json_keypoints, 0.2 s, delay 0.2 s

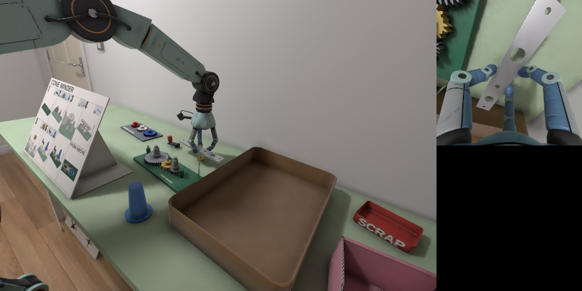R 599 -274 57, -1 0 -100, 97 -24 -1, 39, tips 0 -32 147, 21 13 145, -22 13 145. Base. Camera -2 -637 403, 81 39 -43, 47 -88 8
{"arm": {"points": [600.2, -274.5, 176.9, 570.7, -267.0, 57.1, 627.5, -281.1, 56.6], "thumb": [0.0, -32.3, 146.8], "index": [20.7, 12.9, 145.2], "middle": [-21.6, 12.7, 145.4]}, "base": [0.0, 0.0, 0.000]}

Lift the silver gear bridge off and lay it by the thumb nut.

{"arm": {"points": [602.0, -278.2, 173.1, 580.7, -273.1, 53.1, 623.0, -283.6, 53.1], "thumb": [0.0, -19.3, 142.8], "index": [20.7, 4.9, 144.2], "middle": [-19.9, 5.1, 143.8]}}
